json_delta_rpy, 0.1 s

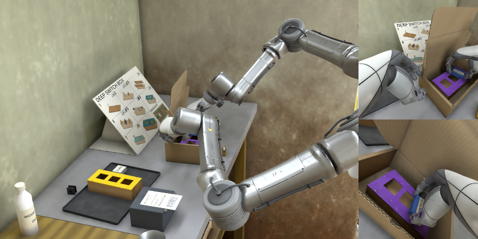R 741 -151 959, 2 -5 -100, 94 35 1, 44, tips 13 19 134, 25 78 135, 6 79 135, -11 80 131. L 708 50 1039, -1 -58 -82, -99 13 -8, 32, tips 15 -30 132, 24 -80 135, 6 -77 134, -11 -81 132. Base. Camera 34 1345 1803, 42 -80 -43, -90 -44 -4

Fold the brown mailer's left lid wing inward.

{"right": {"grip": 0.28}, "left": {"position": {"x": -1.6, "y": -7.7, "z": 0.2}, "rotation": {"roll": 0.0, "pitch": 0.0, "yaw": 2.4}, "grip": 0.41}}
